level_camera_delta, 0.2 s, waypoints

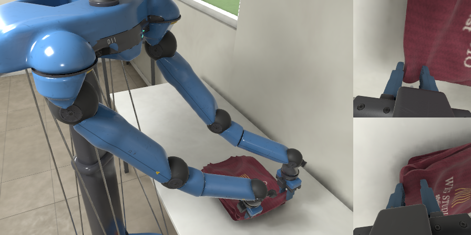R 295 963 737, 3 94 33, -44 -28 85, 32. L 493 963 831, 14 99 6, -41 0 91, 32. Base. Camera 1050, 1 56 83, 100 -2 0

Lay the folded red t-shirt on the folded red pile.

R503499492500500499500 L503498492498500497500 B500500500
